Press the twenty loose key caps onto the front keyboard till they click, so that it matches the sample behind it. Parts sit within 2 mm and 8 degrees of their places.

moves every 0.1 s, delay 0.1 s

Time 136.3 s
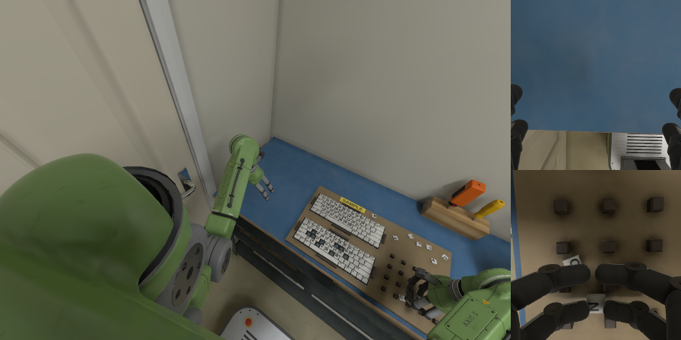C549 R628690280482597513559500581003t518489629i518507629m482514631r482486631e575637229 L498664371512598517582500442126t518574647i518426647m482426647r482574647e472622288

Ri500497499
Rt500497501i500504502m500495497r500506497
R499500500t500497502i500505503m500496498r500504498
Ri500504502
Rt500501499i500498499m500492496r500508495
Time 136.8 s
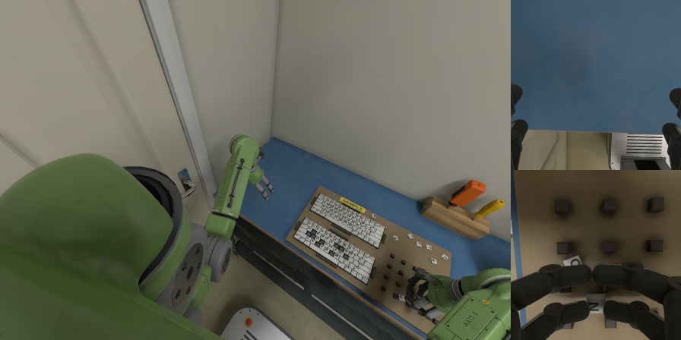C549 R628690280482597513559500581000t518490628i518505627m482514631r482486631e575637229 L498664371512598517582500442126t518574647i518426647m482426647r482574647e472622288

R499499499t500504497i500493496m500489494r500512493
hold
Ri500496498
Rt500499501i500501501m500492496r500508496
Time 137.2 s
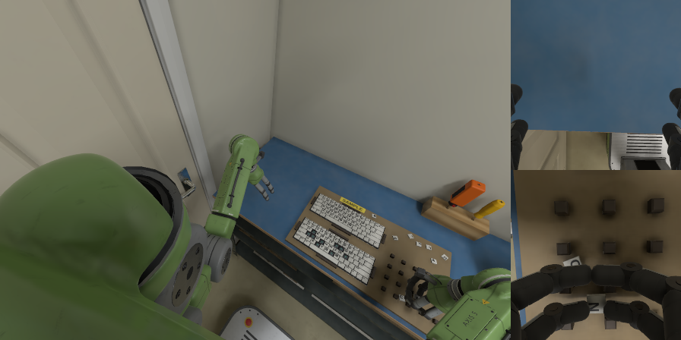C549 R628690280482597513559500581000t518491627i518504626m482514631r482486631e575637229 L498664371512598517582500442126t518574647i518426647m482426647r482574647e472622288

R495496501500495500500t500497502i500505503m500496498r500504498
R489491503500487500500
R481489506500476500500t500500501i500501501m500494497r500507497
R474490510500466500500t500503498i500496497m500490494r500511494
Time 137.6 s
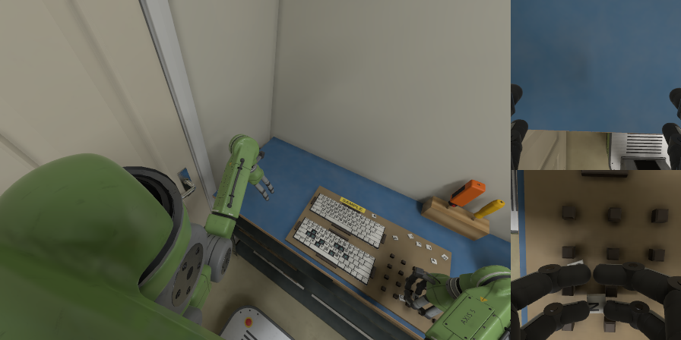C549 R625688281481597511551500586002t518488629i518507629m482514631r482486631e575636230 L498664371512598517582500442126t518574647i518426647m482426647r482574647e472622288

R471492511500460500500t500504498i500494496m500488494r500512494
R471494511500459500500t500503498
R472496511500459501500
R473497510500459501500t500499501i500501501m500492496r500508496
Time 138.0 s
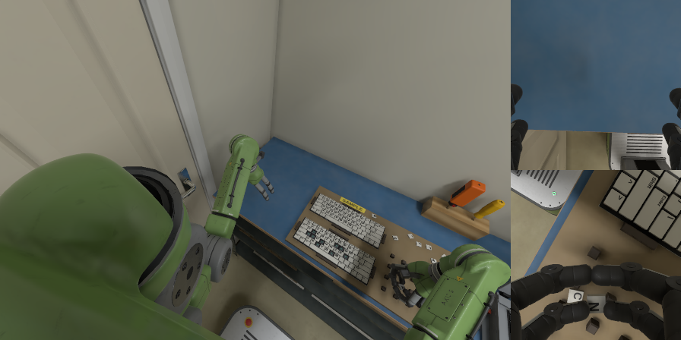C549 R614685285478598500498500600000t518491628i518504627m482514631r482486631e572633233 L498664371512598517582500442126t518574647i518426647m482426647r482574647e472622288

R474497510500459500500t500497502i500505503m500496498r500504498
R475498511500460500500
R475499512500460501500t500499500i500501500m500494496r500507496
R476499512500459500500t500503498i500495497m500490494r500511494
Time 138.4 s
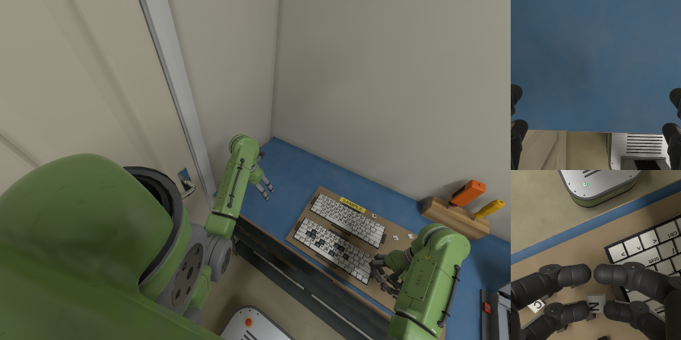C549 R603684290482597487440500580002t518489629i518507629m482514631r482486631e567629237 L498664371512598517582500442126t518574647i518426647m482426647r482574647e472622288

R477499513500459500500t500504497i500493496m500488493r500512493
R477500513500460500500i500495497m500488494
R478501514500460500500t500501499i500498499m500489494r500511494
R478502515500460501500t500497502i500504503m500495498r500505498
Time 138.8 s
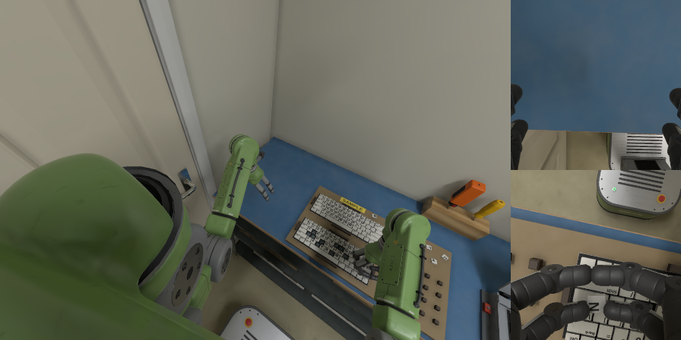C549 R594684295492597479407500538000t518491628i518504627m482514631r482486631e562626240 L498665371512598517582500442126t518574647i518426647m482426647r482574647e472622288

R478503516500460501500i500505503m500496498r500504498
R478503518501459500500i500504502r500505498
R478505518501459500500t500502499i500498498m500492495r500509495
R477507518501460500500t500504497i500494496m500488493r500512493
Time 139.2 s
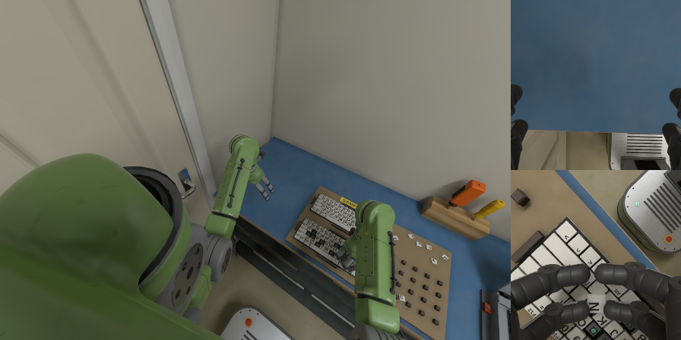C549 R584685303507597478405500470003t518488629i518508629m482514631r482486631e557625242 L498665371512598517582500442126t518574647i518426647m482426647r482574647e472622288

R481508516501467500500
R486510511500476500500t500502499m500488494
R492508505500486501500t500499501i500501501m500492496r500508496
R497503501501495501500t500497502i500505503m500496498r500504498
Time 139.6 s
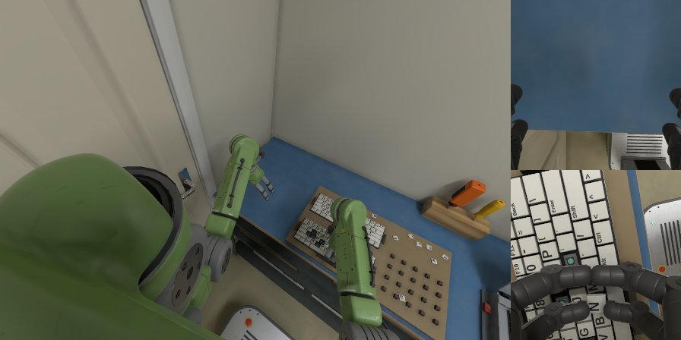C549 R577689310516597483428500430000t518491627i518504626m482514631r482486631e553626244 L499665371512598517582500442126t518574647i518426647m482426647r482574647e473622288

Rt500497502
Rt500500501i500501501m500494497r500507497
Rt500503498i500495497m500490494r500511494
Rt500504497i500493496m500488493r500512493
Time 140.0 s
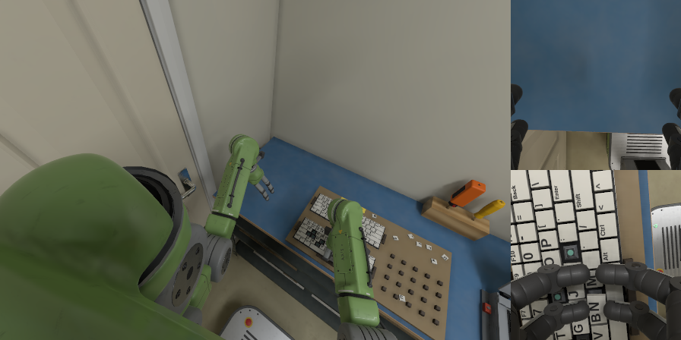C549 R575690311517597485434500425003t518488629i518508629m482514631r482486631e553626244 L498665371512598517582500442126t518574647i518426647m482426647r482574647e472622288

Rt500503498i500495497m500488494
R501500499i500498499m500489494r500511494
Rt500497502i500505503m500496498r500505498
Rr500504498
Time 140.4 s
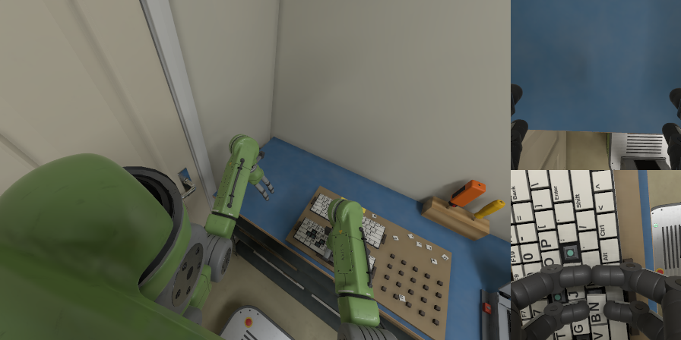C549 R575690311517597485434500425000t518491628i518504626m482514631r482486631e553627244 L499665371512598517582500442126t518574647i518426647m482426647r482574647e473622288

hold
Rt500502499i500498498m500492495r500509495
Rt500505498i500493496m500488494r500512493
R500503498t500504498
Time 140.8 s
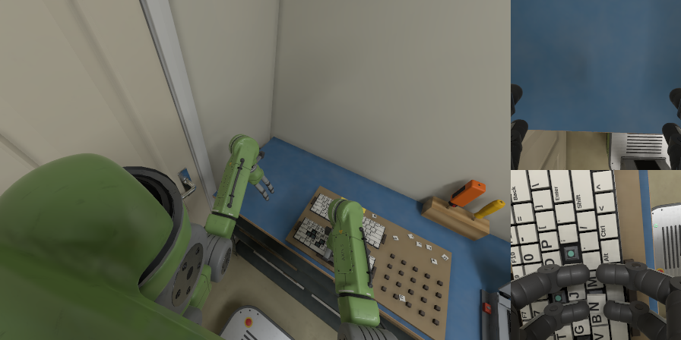C549 R575690311517597485434500425004t518488629i518508629m482514631r482486631e553627244 L498665371512598517582500442126t518574647i518426647m482426647r482574647e472622288

R500505498i500496498m500489494r500511493
R500504499t500499500i500502500m500493496r500507495
R500502500t500495502i500508503m500499498r500501498
R500501499t500493503i500512504m500502500r500498500
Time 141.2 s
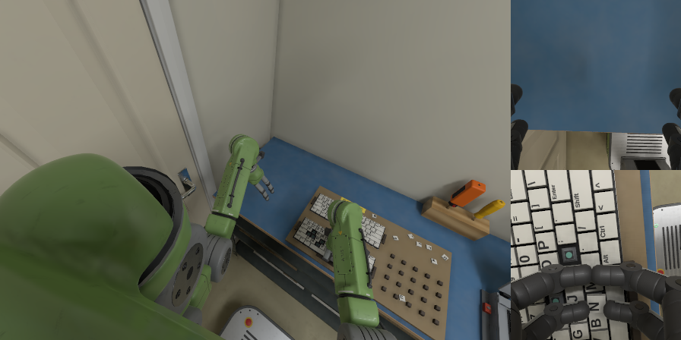C549 R575692311517597485434500425000t518491628i518504627m482514631r482486631e553627244 L498665371512598517582500442126t518574647i518426647m482426647r482574647e472622288

Rt500494502m500503500r500497500
Rm500503500
hold
R500497499
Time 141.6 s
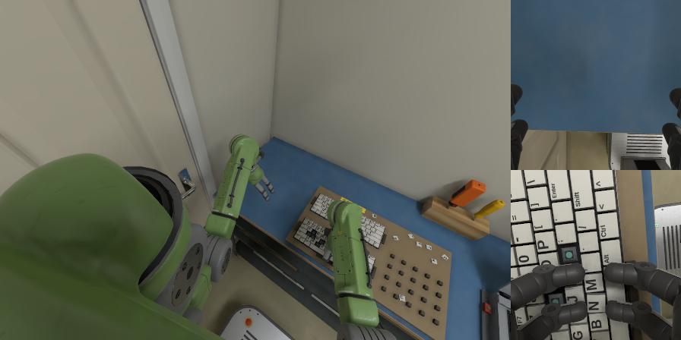C549 R575692311517597485434500425015t518484630i518515630m482516631r482484631e553627244 L498665371512598517582500442126t518574647i518426647m482426647r482574647e472622288

R501495498t500506500i500496500m500496500r500504500
R502496496i500495500m500495500r500505500
R503498496i500495500r500505500
R502500497t500499500i500499500m500499500r500501500
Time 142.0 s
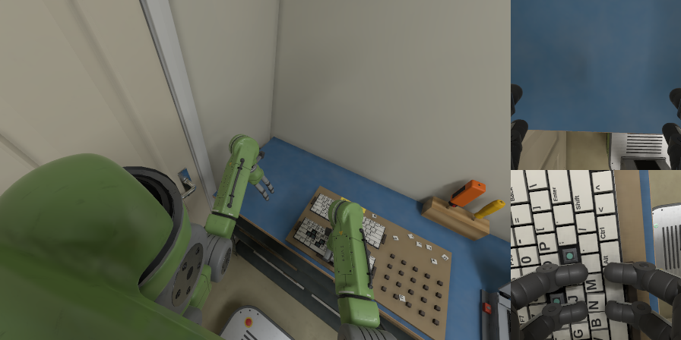C549 R576691310517597485434500425009t518488630i518513631m482514631r482486631e553627243 L498665371512598517582500442126t518574647i518426647m482426647r482574647e472622288

R501503498t500501499i500496498m500496498r500504498
R500505498t500501500i500499500m500498500r500502500
R500506499t500501499i500496498m500497498r500504498
R500508499t500499501i500501501m500501501r500500501
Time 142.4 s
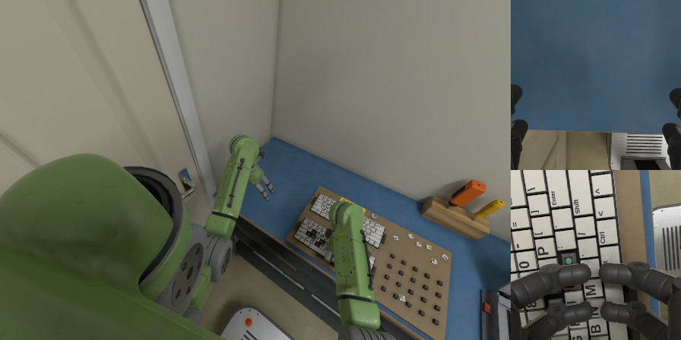C549 R576692310517597485434500425004t518490630i518510630m482510630r482490630e553628243 L498665371512598517582500442126t518574647i518426647m482426647r482574647e472622288

R500510497t500501500i500498500m500499500r500501500
Rt500503498i500496498m500496499r500504499
Rt500506496i500492495m500492498r500507497
Rt500499501i500502501m500501504r500498503
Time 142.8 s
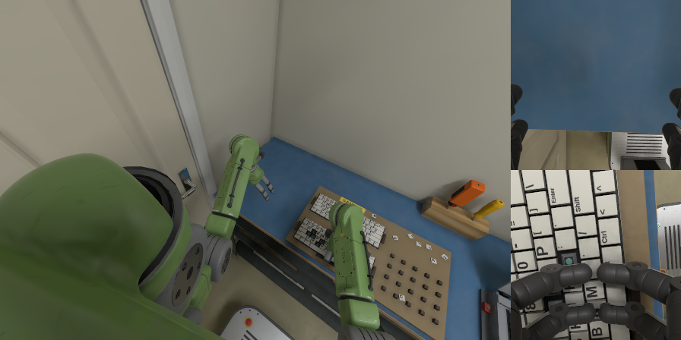C549 R577694310517598486434500425003t518490630i518509630m482509628r482492628e554628243 L499664371512598517582500442126t518574647i518426647m482426647r482574647e473622288

Rm500503505r500495505
Rm500504506r500494506
Rm500504507r500493507
R500504497m500505507r500492507
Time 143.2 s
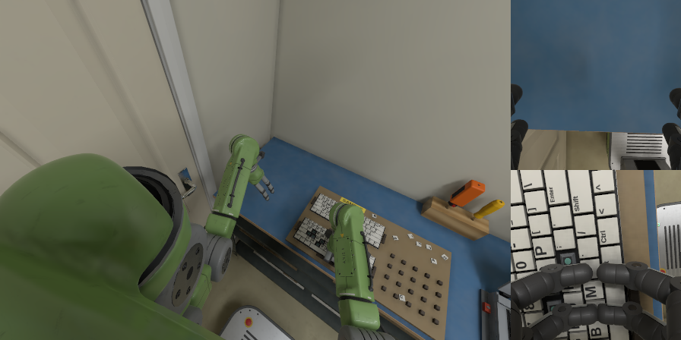C549 R577694310516598486434500425003t518490630i518509630m482507627r482494627e554628243 L499665371512598517582500442126t518574647i518426647m482426647r482574647e473622288

R500495497m500506507r500491507
R503487495t500496500i500504500m500511506r500487506
R511483491499499499500t500491500i500510500m500517503r500483503
R521483484t500490501i500510500m500510498r500491498
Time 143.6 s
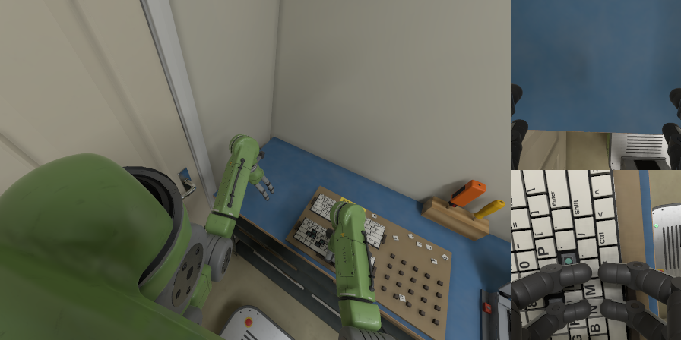C549 R576692310516598486434500425004t518490631i518510630m482511633r482488633e554627242 L499665371512598517582500442126t518574647i518426647m482426647r482574647e473622288

R533486474500498499500t500493500m500504496r500498496
R542489468500497500500t500497500m500499497r500502497
R546493466499497500500
R546497467499497500500
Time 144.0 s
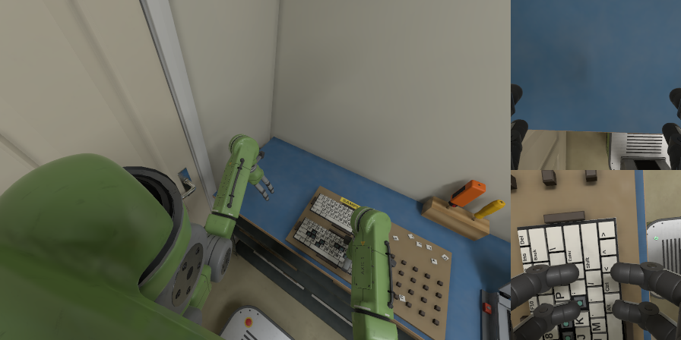C549 R588685301517598486436501423024t518480631i518520631m482521631r482478631e556626235 L498664371512598517582500442126t518574647i518426647m482426647r482574647e473622287

R546500468499496499500
R547501467499496499500
R546504466500497499500
R542508468500497499500
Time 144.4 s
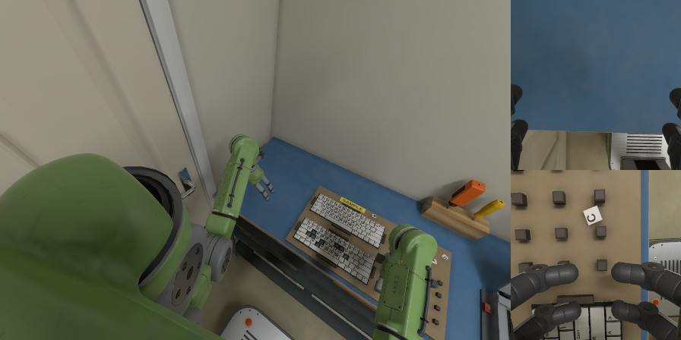C549 R610684286517598487441500419025t518479631i518520631m482521631r482479631e559626229 L498665371512598517582500442126t518574647i518426647m482426647r482574647e472622288

R533512476
R523511484500498499500
R511507492
hold
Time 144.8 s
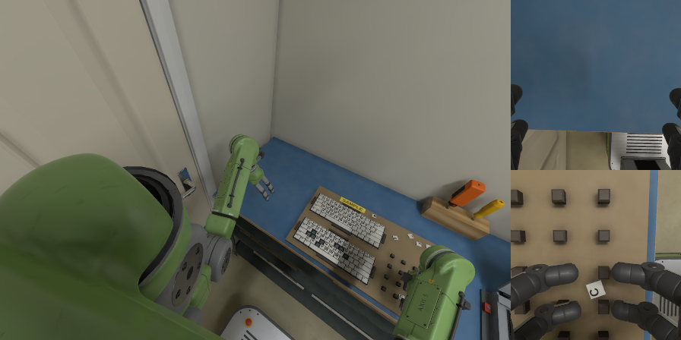C549 R624688276518598487443500418025t518479631i518520631m482521631r482479631e562628227 L498664371512598517582500442126t518574647i518426647m482426647r482574647e472622288

hold
hold
hold
hold
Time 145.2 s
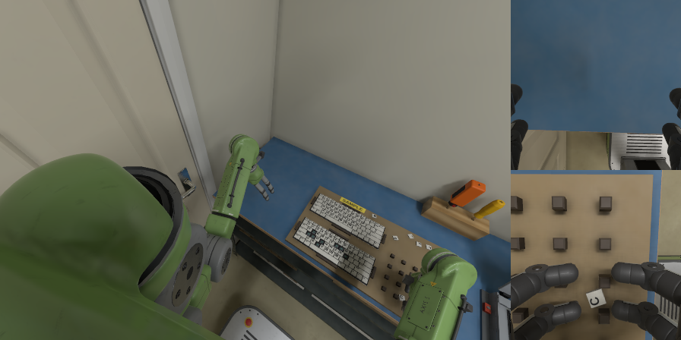C549 R626689275519597488444500417025t518479631i518520631m482521631r482479631e562628226 L498664371512598517582500442126t518574647i518426647m482426647r482574647e472622288

R499500500
hold
hold
R499505499
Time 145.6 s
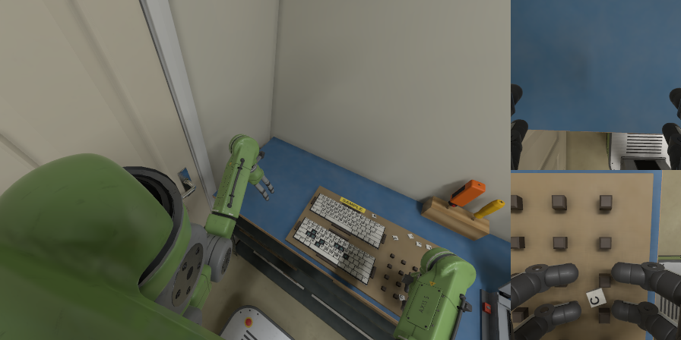C549 R625689275519597488444500417025t518479631i518520631m482521631r482479631e562628226 L498664371512598517582500442126t518574647i518426647m482426647r482574647e472622288

R499510499
R500510499
R500507499t500504500i500497500m500497500r500503500
R500505499t500506500i500495500m500495500r500505500
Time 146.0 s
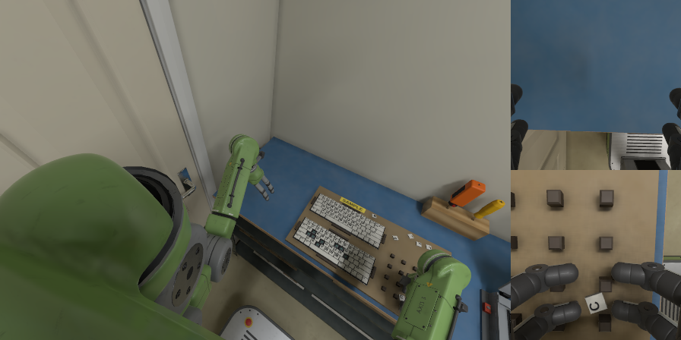C549 R625693275518597487444500417025t518479631i518520631m482521631r482479631e562629226 L498664371512598517582500442126t518574647i518426647m482426647r482574647e472622288

Ri500495500m500495500r500505500
R499500499t500504500i500495500m500495500r500505500
R499500499i500495500m500495500r500505500
Rt500503500i500495500m500495500r500505500
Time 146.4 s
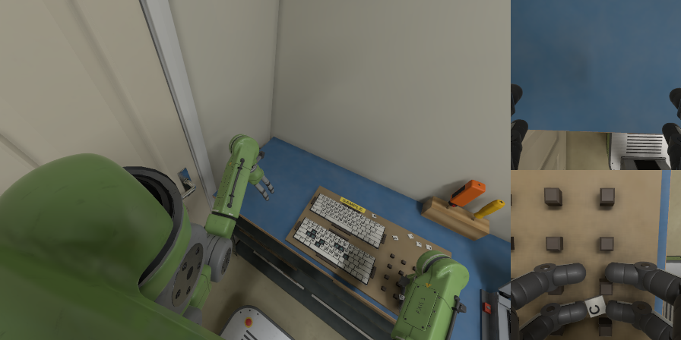C549 R626694275519597487444500417014t518485631i518515631m482516631r482484631e562630226 L498664371512598517582500442126t518574647i518426647m482426647r482574647e472622288

Rt500503500i500496500m500498500r500502500
Rt500504500m500499499r500500499
Rt500500499i500498499m500496498r500504498
Rt500501498i500496497m500493496r500507496
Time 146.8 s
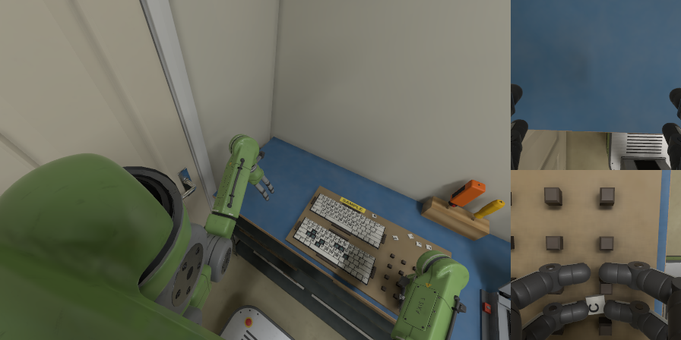C549 R626694275519597488444500417005t518489631i518510631m482514631r482485631e562630226 L498664371512598517582500442126t518574647i518426647m482426647r482574647e472622288

Rt500503496i500492495m500489494r500511494
R500498499i500492495m500488493r500513493
R499497499t500503498i500495497m500488494
R499495499r500512494
